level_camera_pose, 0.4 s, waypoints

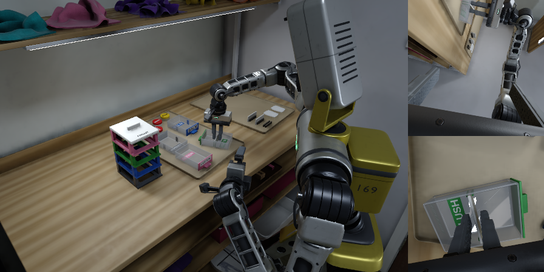R 63 701 1119, 0 100 0, -96 0 30, 16. L 120 592 765, 26 17 95, 5 -99 16, 110. Base. Camera 738, 0 53 85, 100 -1 0
R516675530500600500404500530016 L530648441526517595505401516110 B500500500

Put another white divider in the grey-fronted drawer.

R516673530500600500404500530016
